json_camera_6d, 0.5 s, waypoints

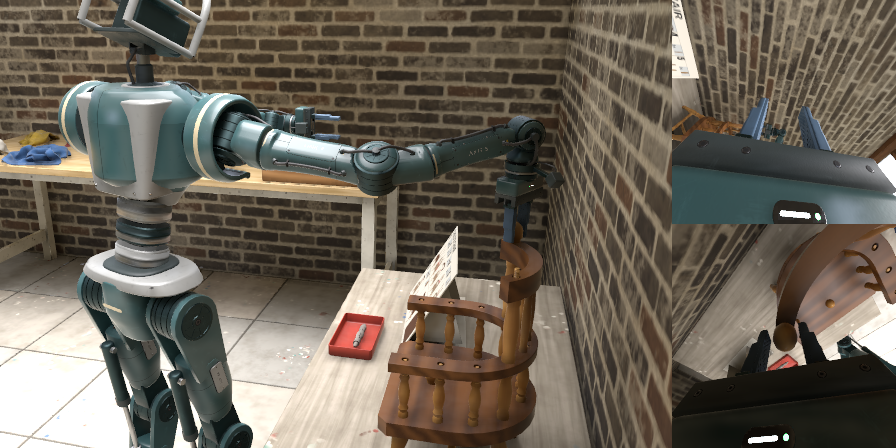R 370 19 1320, 0 95 32, -70 23 -68, 40. L 0 -286 1903, 96 9 -28, 0 -95 -32, 44. Base. Camera 965, 0 -95 -32
{"right": {"position": [0.370, 0.019, 1.320], "rotation": [0.713, 0.227, -0.664, -0.702, 0.227, -0.675], "gripper": 0.040}, "left": {"position": [0.000, -0.286, 1.903], "rotation": [0.296, -0.305, 0.905, -0.002, -0.948, -0.318], "gripper": 0.044}, "base": [0.000, 0.000, 0.000]}

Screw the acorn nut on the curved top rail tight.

{"right": {"position": [0.369, 0.019, 1.320], "rotation": [0.976, 0.069, -0.208, -0.219, 0.317, -0.923], "gripper": 0.040}, "left": {"position": [0.000, -0.286, 1.903], "rotation": [0.296, -0.305, 0.905, -0.002, -0.948, -0.318], "gripper": 0.044}, "base": [0.000, 0.000, 0.000]}
